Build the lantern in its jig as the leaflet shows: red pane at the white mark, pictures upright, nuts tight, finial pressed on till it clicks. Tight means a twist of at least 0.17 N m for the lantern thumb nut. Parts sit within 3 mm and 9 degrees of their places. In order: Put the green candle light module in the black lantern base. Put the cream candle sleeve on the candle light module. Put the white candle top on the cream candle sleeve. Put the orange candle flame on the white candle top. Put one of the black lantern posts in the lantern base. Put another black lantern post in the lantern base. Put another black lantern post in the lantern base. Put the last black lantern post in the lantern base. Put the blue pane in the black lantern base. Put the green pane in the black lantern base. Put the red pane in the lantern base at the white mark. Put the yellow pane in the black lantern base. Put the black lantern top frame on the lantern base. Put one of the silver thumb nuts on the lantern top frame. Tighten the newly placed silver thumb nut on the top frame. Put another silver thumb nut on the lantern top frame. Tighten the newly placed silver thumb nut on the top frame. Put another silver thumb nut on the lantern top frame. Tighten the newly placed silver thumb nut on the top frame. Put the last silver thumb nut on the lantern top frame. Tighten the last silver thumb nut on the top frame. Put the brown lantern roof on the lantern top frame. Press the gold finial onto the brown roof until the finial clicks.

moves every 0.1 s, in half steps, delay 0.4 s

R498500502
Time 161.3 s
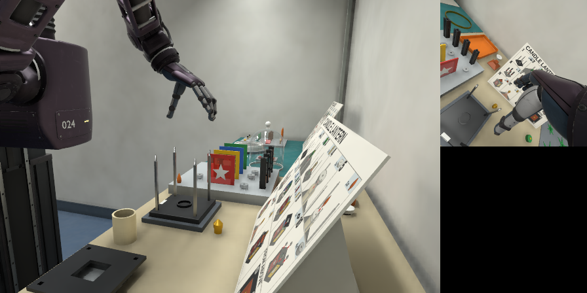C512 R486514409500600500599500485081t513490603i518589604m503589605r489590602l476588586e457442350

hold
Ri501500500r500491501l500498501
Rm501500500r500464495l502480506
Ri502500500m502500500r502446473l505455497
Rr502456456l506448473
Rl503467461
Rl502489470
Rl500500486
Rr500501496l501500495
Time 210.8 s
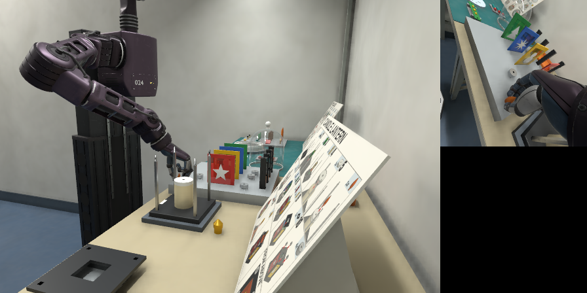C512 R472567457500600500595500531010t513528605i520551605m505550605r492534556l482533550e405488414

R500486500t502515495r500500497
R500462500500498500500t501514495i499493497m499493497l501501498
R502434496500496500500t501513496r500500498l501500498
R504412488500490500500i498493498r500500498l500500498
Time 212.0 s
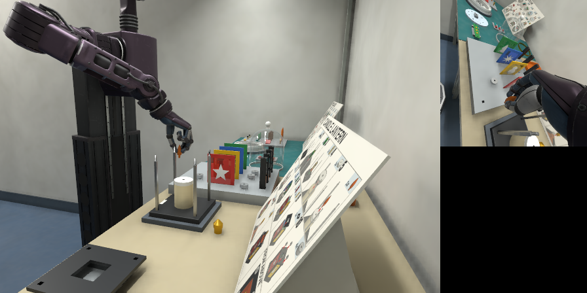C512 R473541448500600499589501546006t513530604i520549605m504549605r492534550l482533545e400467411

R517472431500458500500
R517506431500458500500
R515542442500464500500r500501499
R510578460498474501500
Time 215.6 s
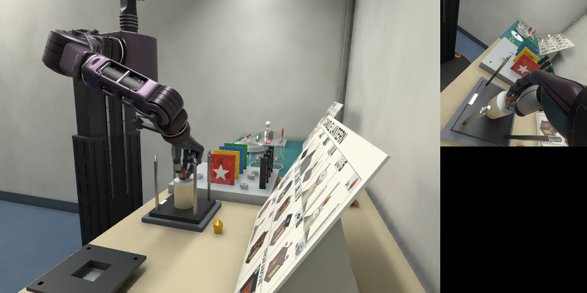C512 R480551417496600503546499589006t512530604i520548605m504549605r491536547l482535543e417481414

Rt500499500i500501500m500501500
R499498503t500497500i500503500m500503500
Rt500495500i500505500m500505500
Rt500490500i500511500m500510500r500499504l500500501
Rt500492500i500509500m501509500r500499503l500498505
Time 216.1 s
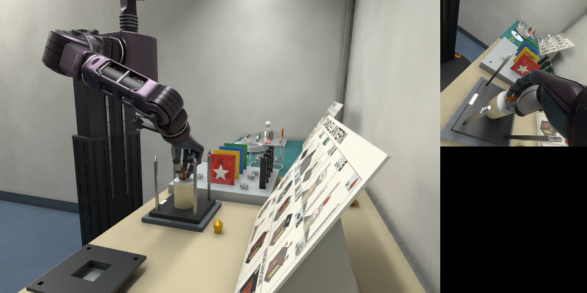C512 R480551417496600503546499589007t512529604i520549605m504549605r491536547l482535543e417481414

Rm501505500r500498506
Rr500500503l500499502
Rr500501503l501500501
R499494503m500500501r500500502l501500501
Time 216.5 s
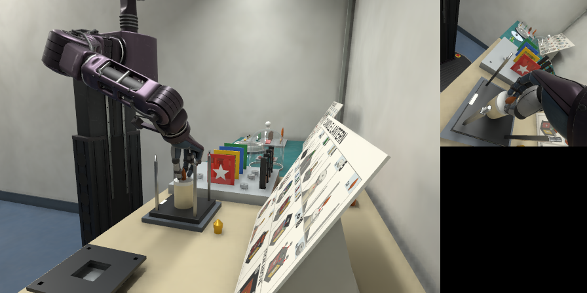C512 R480551417496600503546499589022t512522604i520556605m504556605r491535549l482535544e417481414

R501474502r500500502
R503446505499502498500l500500501e490470492
R514418510499510498500r500500501l500500502e483452492
R527404518500520500500r500499501e488448493
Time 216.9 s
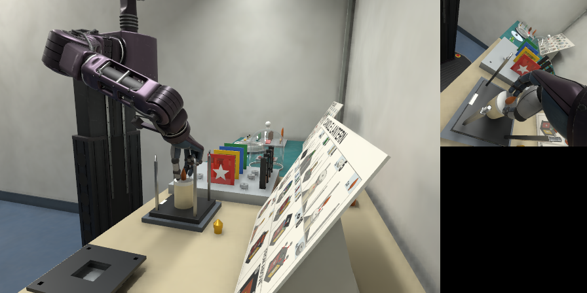C512 R480551417496600503546499589028t512519604i520560605m505559605r491535553l482533548e417481414

R546412530500534500500
R564430539500544500500
R575452544499552498500
R576472546497556499500
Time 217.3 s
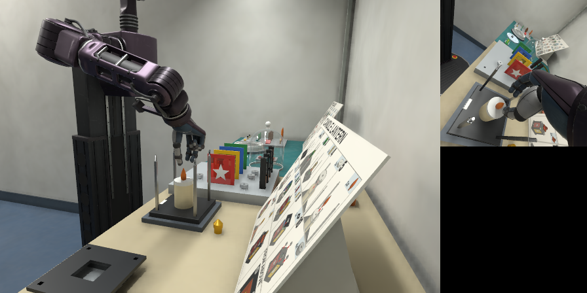C512 R482539418497600502550499587029t512519604i520560605m505560606r491535555l482533549e415475412

R575490544497556499500e541466511
R576496546497554499500e553458518
R577498548499556498500e565450526
R577500548499556498500e574448535
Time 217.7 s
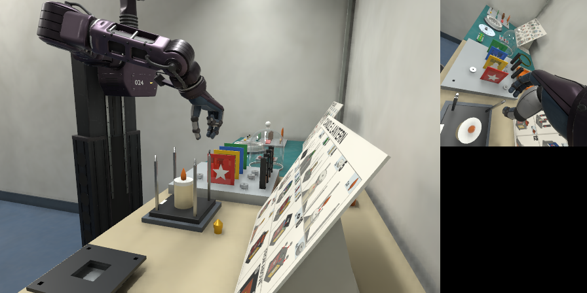C512 R495527425498600503574500567029t512519604i520560605m505560606r491534555l482533550e416467413

R576502546496556498500e579454544
R576506546496556498500e582470549
R577518548496556498500e579504546
R576536543497554499500e576542543
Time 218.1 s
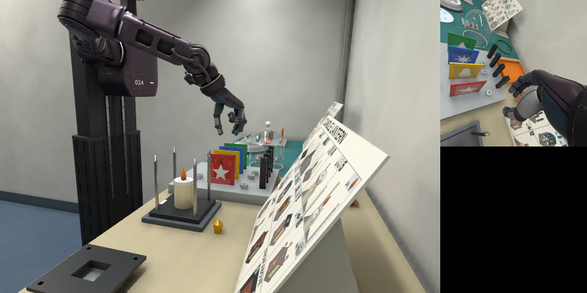C512 R510526434498600502594501534029t512519604i520560605m505560606r491534555l482533550e426459416

R567564537497548499500
R556586530498540497500
R534592523498526497500
R515584512497514499500
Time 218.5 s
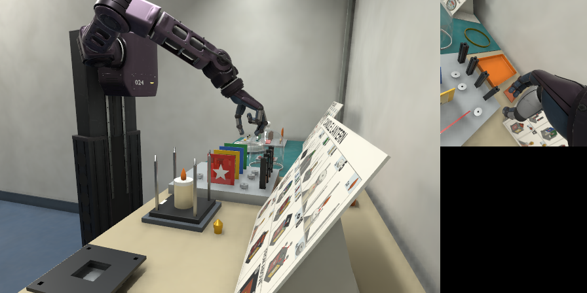C512 R525528443499600501600501497029t512519604i520560605m505560606r491534555l482533550e442453425

R503558505
R500534500
R501512502499500498500
hold
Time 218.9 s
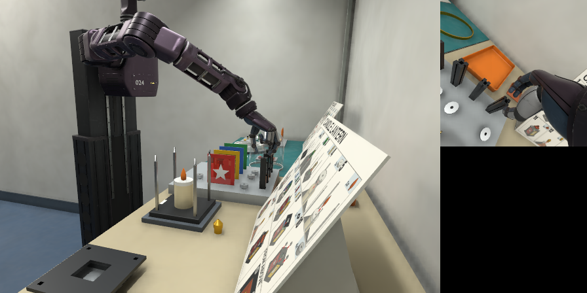C512 R535544448500600501596500474029t512519604i520560605m505560606r491534555l482533550e455467433

R499500503
hold
hold
hold
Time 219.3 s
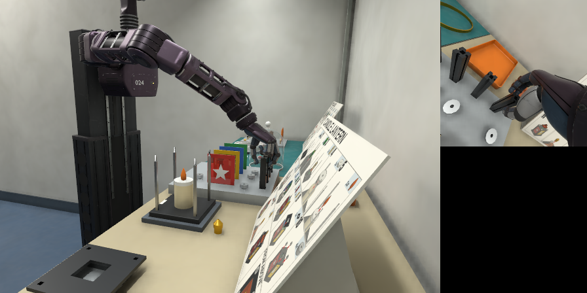C512 R536551448500600500596500472029t512519604i520560605m505560606r491534555l482533550e457473435

Rt501504501i500497501m500494500
hold
Rt500504500i500496500m500494499
Rt500505500i500494500m500494500
Rt500505500i500494500m500494500
Ri500495500m500495500
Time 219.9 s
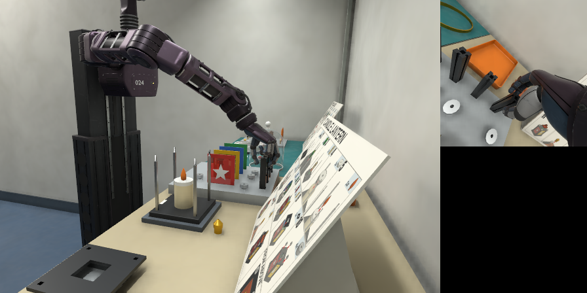C512 R535551448500600500596500472025t512520604i520559605m505557606r491534555l482533550e457474435

R499494503t500499499i500494499m500500499
R499472503t500503499i500498500m500497499
R498444501t501510498i499497499m500495498l500500499
R493414497t502517496i499496498m500493497r500500497l501500498e487436487
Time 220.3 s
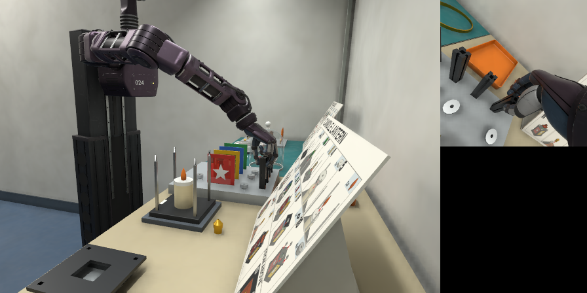C512 R536551448500600500596500472016t513524605i520553606m505551606r491534555l482533550e457474435

R487398492t502519494i498493497m499491496e477422484
R475390480i499492497l501500498
R463394469502500499500r500500498l501500498
R448408453t501516495r500500498
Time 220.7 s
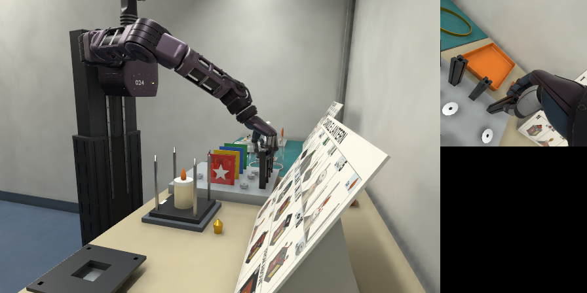C512 R535543448500600500596500472014t513524605i520551606m506550606r491534555l482533550e456470434

R435422442501502497500r500500498l500500498e418452456
R423442431501502497500e407466453
R420458426503500498500r500500498l500500498e401482455
R415470422503500498500e396494458
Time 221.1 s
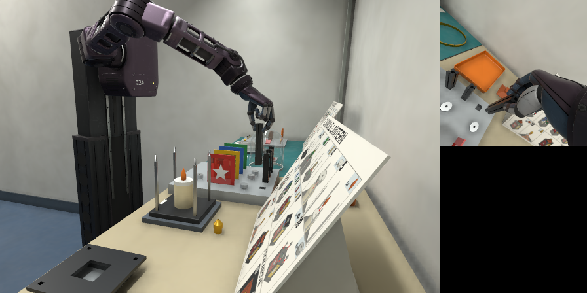C512 R530523443501600501596499472013t513526605i521551605m505550606r492534552l483533547e449456429

R415478422502500496500e398504465
R415482422r500501498l500501499e395518468
R415482422501500497500e397528475
R417482425502502496500
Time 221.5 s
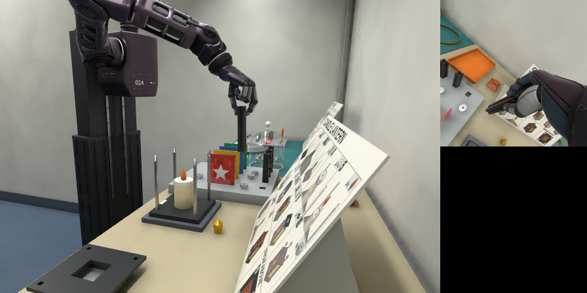C512 R515511428504600502596497472013t513525605i521551605m505550606r492534550l482533545e431449420

R423486431
R440492446r500501499l500501499
R459502463500500500500
R481508482
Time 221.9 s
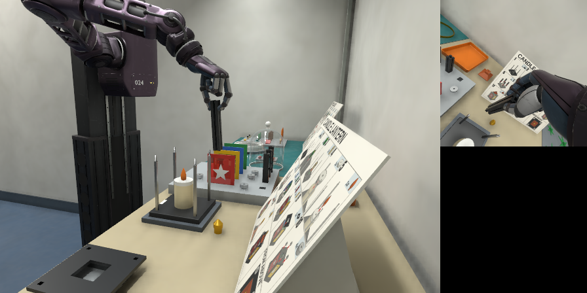C512 R498508412507600503596495471013t513525605i521551605m505550606r492534548l482534544e409451414

R494512494
R501508502
R501504504
hold
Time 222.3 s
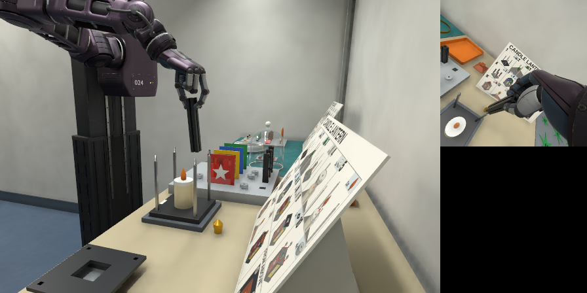C512 R487507402508600504595493471013t513525605i521551605m505550606r492535547l482535543e396456412

hold
hold
R503502501500490500500
R504506499499482503500
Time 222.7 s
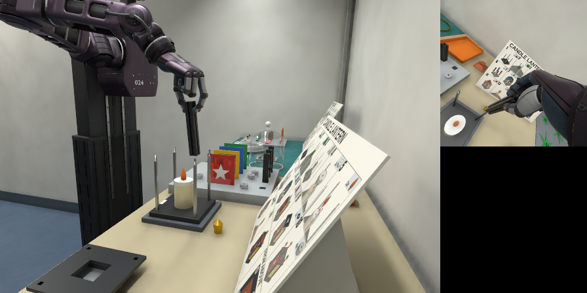C512 R487509401508600504595494471013t513525605i521551605m505550606r492535547l482535543e395457412

R504506499
R502502503498494501500
hold
Rt500516495r500501500
hold
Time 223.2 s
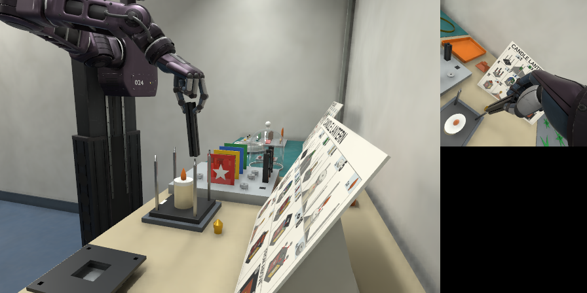C512 R487509401507600504597494476013t513525605i521551605m505550606r492535547l482535543e396457412

hold
hold
hold
R499502503
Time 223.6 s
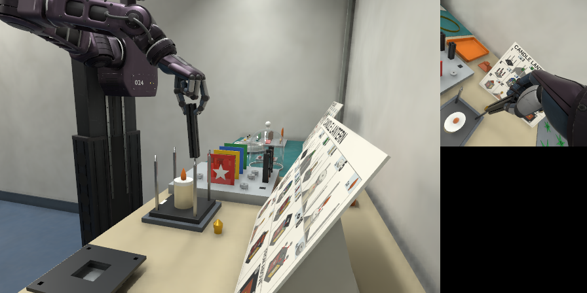C512 R487510401506600504598495479013t513525605i521551605m505550606r492535547l482535543e396457412

R499504503
R499506503
R501508502
R499508503
R499506503
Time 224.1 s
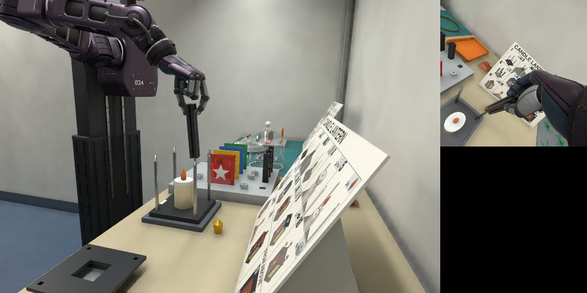C512 R487510401506600504598495479013t512525605i521551605m505550606r492536547l482535543e396457412

R497506502
R498506501
R498508501
R499508503
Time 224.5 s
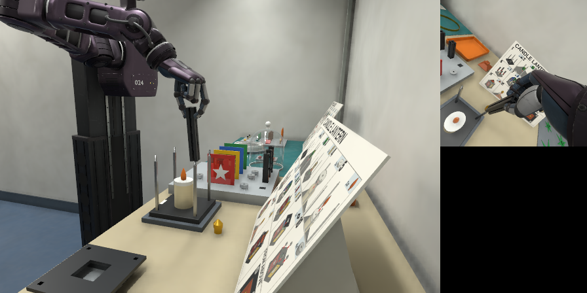C512 R487512401506600504598495479013t512525605i521551605m505550606r492536547l482535543e396458412

R501510504
R501510504
R502508503i498491497
hold
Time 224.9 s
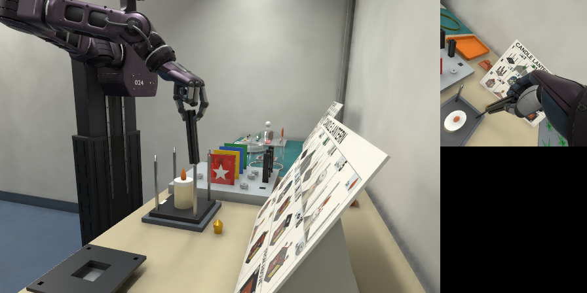C512 R487514401506600504598495479013t512525605i521551605m505550606r492536547l482535543e396458412

R499500503
hold
hold
R508508509494502509500i498492497m500492497
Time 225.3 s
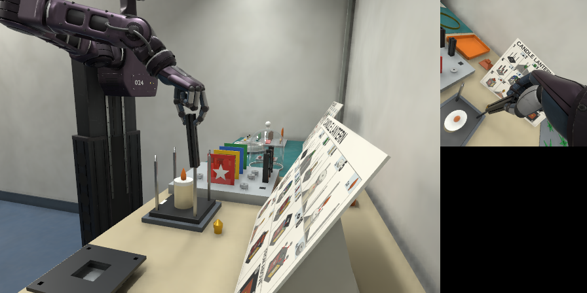C512 R487516401506600504598495479013t512525605i520551605m505550606r492536547l482535543e397459412

R517518515489504517500t501514496i498493498m500493497e542484501
R516532513490504514500t501513496e539492501
R507542507t501512496m500494497e521512498
R499554503i499494498e505530497
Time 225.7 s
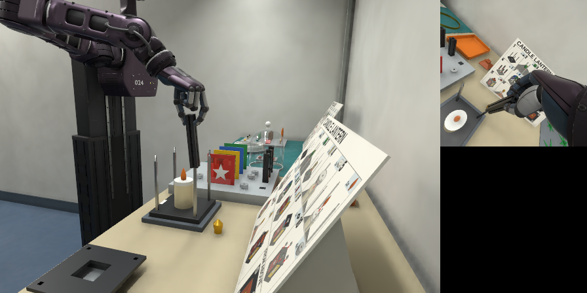C512 R487516401506600503598495479013t512525605i520551605m505550606r492536547l482535543e397459412

R498556501500500500500t501512497m500494498
R498558501m500495498
R499558503t500511497
R501560504
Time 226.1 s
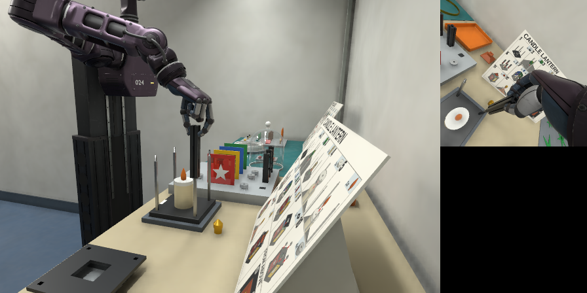C512 R489523402498600498597501477013t512525605i519551605m505550606r492536547l482535543e403459412

R499558503
R499552503t501511497
R499542503i500495499
R499524503
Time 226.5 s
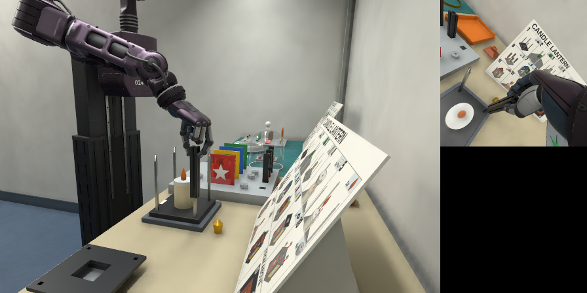C512 R489535402498600499597502477013t512525605i519551605m506550606r492536547l482535543e405464411

hold
hold
Rt501508498i499496499m500496499
Rt500503500i500499500m500499500
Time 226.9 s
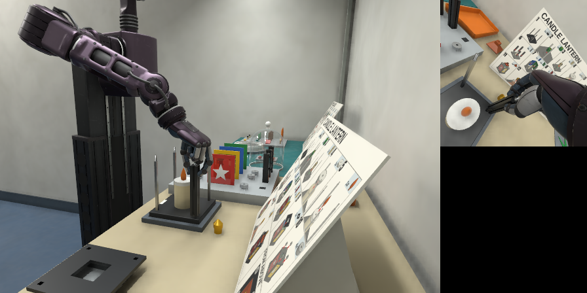C512 R489545402498600499597502477013t512525605i520551605m506551606r492536547l482535543e408469411

Rt500499500i500501500m500501500
Rt500497500i500503500m500503500
Rt500495499i500505499m500505499
Rt501493499i500508499m500509499r500500501l500500501
Rt501497500i500506500m499507500r500498505l501498505
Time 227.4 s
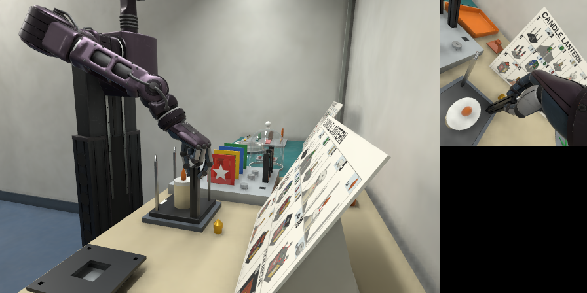C512 R489546402498600498597501477015t512524605i520551606m506551606r492536547l482535543e408470411

Rm499504500r500499504l500499503
R499494503r500497504l501498503
R499474503t500501500r500498503l500499502
R501450504r500499503l501499502
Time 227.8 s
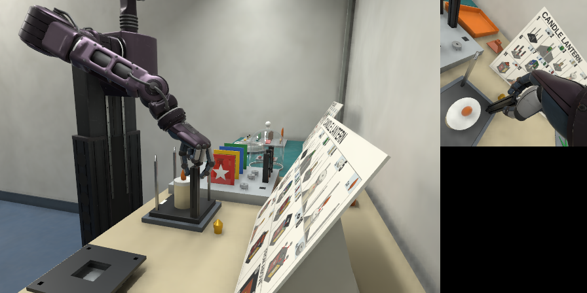C512 R489546402498600498597501477027t512518604i520558605m506558605r492536548l482535543e408470411

R506430513e488462500
R515426523l500500501
R537448545500502500500r500501501l500500501
R556476566
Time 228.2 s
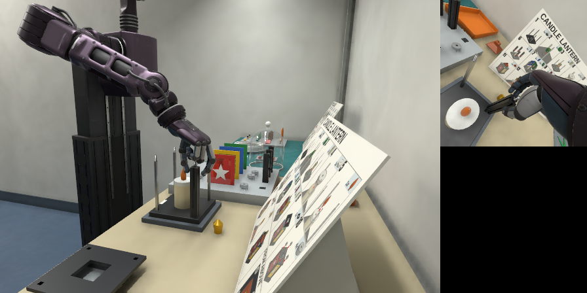C512 R489543402498600498597501477029t513519605i520560606m505560606r492533553l482532548e407469411

R568494582500502500500m500499500l500500501
R573500589500502500500
R574500590502504499500e584500522
R574498590e588500528
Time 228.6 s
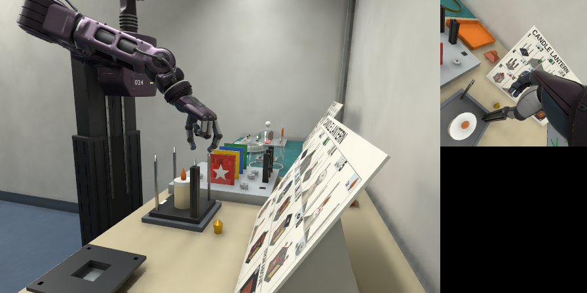C512 R494531408498600498597501476029t513519605i520560606m505560606r492534555l482532549e408463412

R574498590e587500534
R574500590499502498500e586506539
R575498592501504497500e589506547
R572502591e582506551
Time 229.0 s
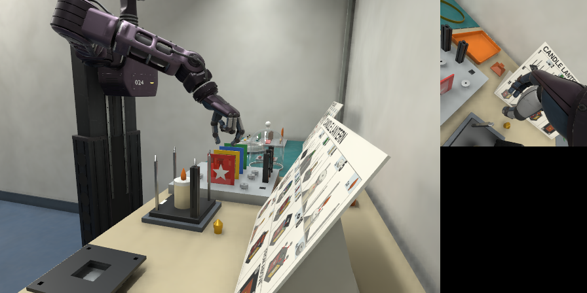C512 R509530425498600499597501474028t513519605i520560606m505559605r492534555l482532550e423463414

R571506590
R569518586499502498500
R561542575
R550568561501502497500
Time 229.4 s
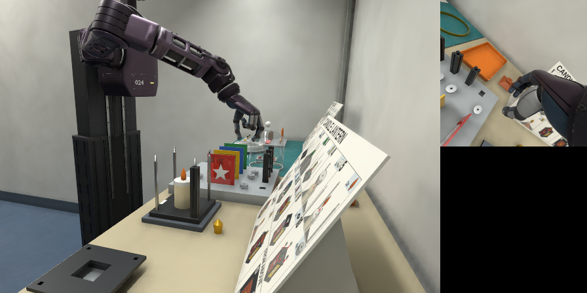C512 R524531443499600500596501472028t513519605i520560606m505559605r492534555l482532550e441463422

R530582538e536558543
R512576518e519546528
R502554506e507536514
R499530503e502524506
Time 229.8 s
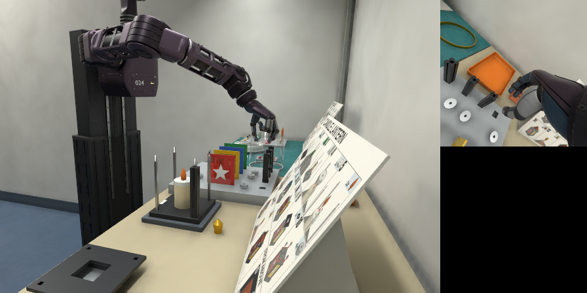C512 R537537459499600500596501471028t513519605i520560606m505559605r492534555l482532550e456468435

Re502508503
hold
R498500501
hold
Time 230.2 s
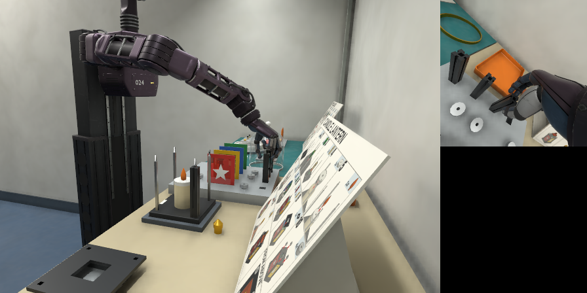C512 R540550462500600500596500471028t513519605i520560606m505559605r492534555l482532550e462478441

hold
hold
R499498503t500505500i500494500m500495500
hold
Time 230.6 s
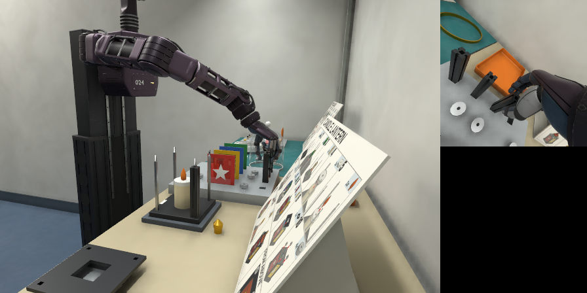C512 R540551462500600500596500471028t513519605i520560606m505559605r492534555l482532550e462479442

Rt500505500i500494500m500494500
Rt500505500i500494500m500494500
Rt500504500i500494500m500494500
Rt500499500i500493500m500499500
Rt501506498i499497498m500498498
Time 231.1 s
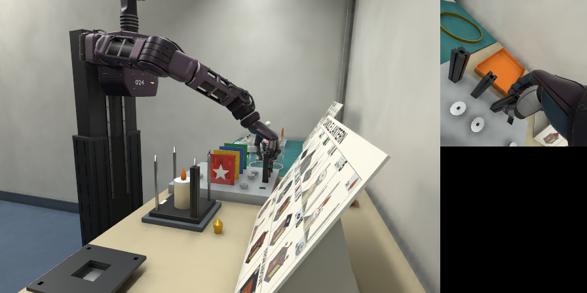C512 R540551462500600500596500471020t513523605i520555606m505555606r492534555l482532550e462479442

Rt501513496i499496497m500496497r500500498l500501498
R499496503t502518494i498495497m500493497l501500498
R499474503i499493498r500500497l501500498
R498448501t501515496l501501498
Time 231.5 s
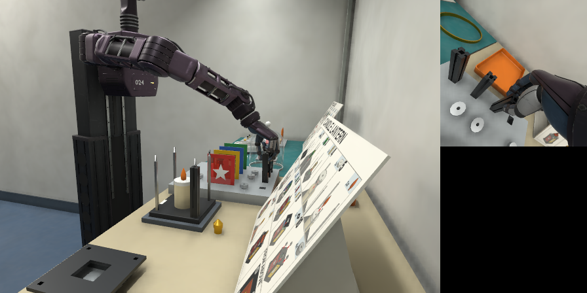C512 R540551462500600500596500471016t512523605i521550606m505551606r492534555l482532550e462479442

R494422499t501514496r500500498l501500498
R489404495i498492497r500500498l500500498
R478396485e473428470
R467400476500500500500r499500498l500500498e461430463
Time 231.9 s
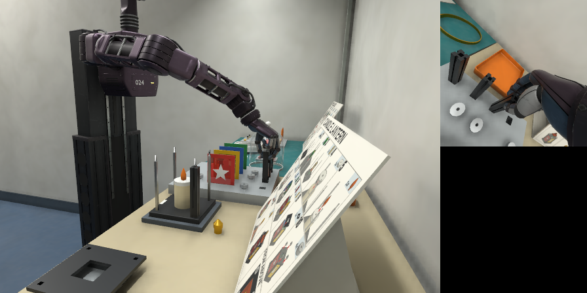C512 R540548462500600500596500471013t513526604i520552606m505551605r492534553l483533548e462478441

R454408466502502499500e450438456
R441416455r500500498l500501498e431448447
R429436446503500498500e420458445
R422450439
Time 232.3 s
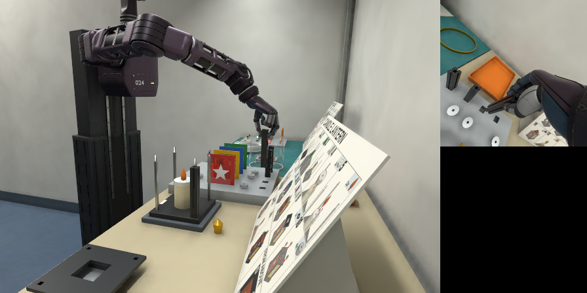C512 R537529460501600500596499471013t513526604i520551605m505551605r492534551l482533546e458467436

R418464437502500496500r500501499l500501499
R417474435
R414480435502500496500
R414482435
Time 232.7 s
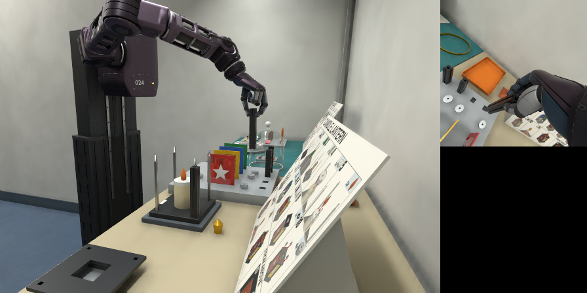C512 R525514450503600502595498470013t513526604i519551605m505551605r492534549l482534544e445456427

R418484437503500498500r499501499e394502474
R428486445502500499500
R448496460502500499500
R467506476
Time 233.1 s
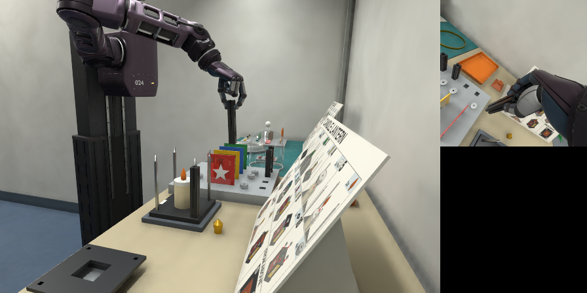C512 R508509437506600503595495470013t513526604i519551605m505551605r492535548l482535543e425454416

R485512491500500500500
R494510499
hold
hold
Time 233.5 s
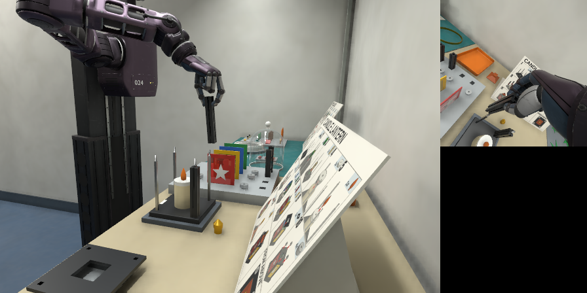C512 R495507426508600504595494470013t513526604i519551605m505551605r491535547l482535543e406455412

R501500502
hold
hold
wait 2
R501502502498498501500
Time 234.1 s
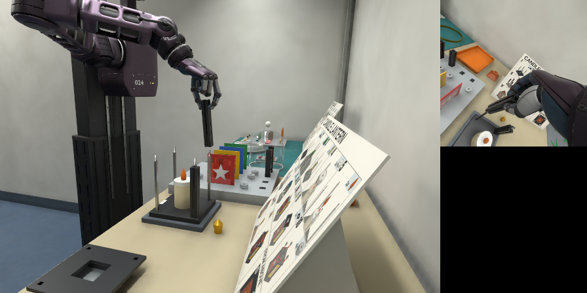C512 R494509425507600504595494470013t513526604i519551605m505551605r491535547l482535543e404457412

R503504501498496501500
R503504501498496501500
R501504502498496501500
R499506503
R499508503
R499508503
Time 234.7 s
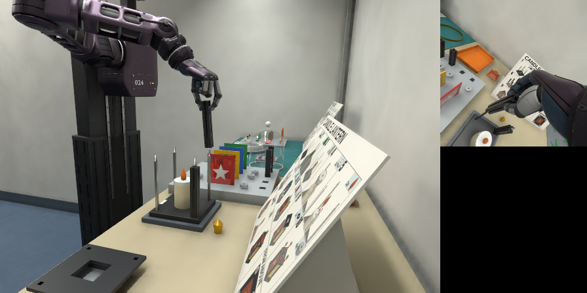C512 R494509425507600503596494471013t513526604i519551605m505551605r491535547l482535543e404457412

R499508503i500493498m499493497r500501500
R498508501
R498506501
R498506501
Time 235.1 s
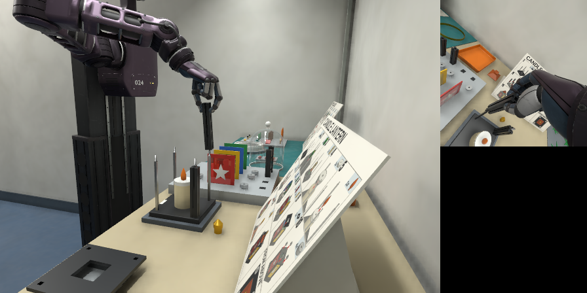C512 R494511425506600503596495473013t513526604i519551605m505551605r491535547l482535543e405457412

R498506501
R499508503
R501510504
R501512504
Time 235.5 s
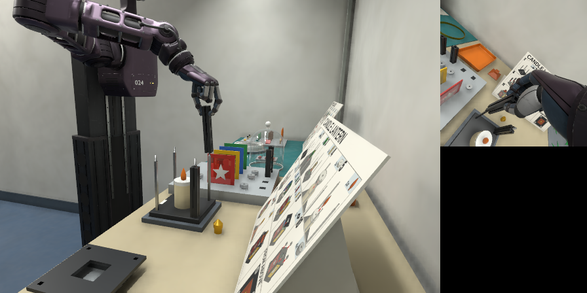C512 R494513425506600503596495473013t513526604i521551605m505551605r491536547l482535543e405458412

R499508503
R499504503
hold
hold
